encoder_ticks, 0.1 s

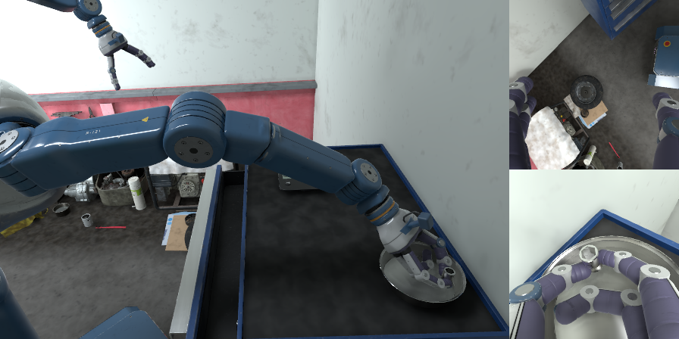R joints 115 49 50 92 40 18, 551 -821 999, 10 -78 -62, -99 0 -16, 0, tips 0 -12 138, 12 10 146, -12 -22 97. L joints 172 17 107 2 -47 -5, 538 234 1201, 29 -29 -91, -96 -7 -28, 126, tips 0 75 145, 12 -74 147, -12 -74 147. Torso joints 768. Camera 22 -895 1519, 58 62 -53, 71 -71 -5
3354,2601,2614,3093,2498,2250,0,0,-12,138,12,10,146,-12,-22,97,4001,2245,3268,2068,1512,1991,126,0,75,145,12,-74,147,-12,-74,147,768

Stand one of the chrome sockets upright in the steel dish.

3330,2598,2611,3082,2483,2278,0,0,-3,134,12,-3,140,-12,-22,97,4001,2246,3268,2067,1512,1991,126,0,75,145,12,-74,147,-12,-74,147,768
